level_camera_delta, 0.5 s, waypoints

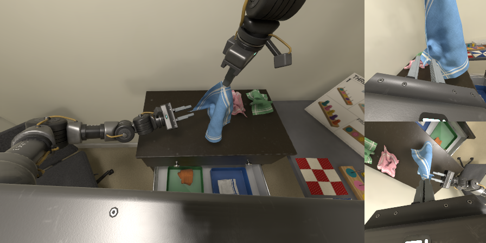R 138 288 332, -11 99 9, -64 0 -77, 2. L 33 495 376, 95 -5 31, 30 42 -86, 26. Base. Camera 1052, 0 84 54, 100 0 0

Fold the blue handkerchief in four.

R500501501500499500499 L500500500500500500474 B500500500
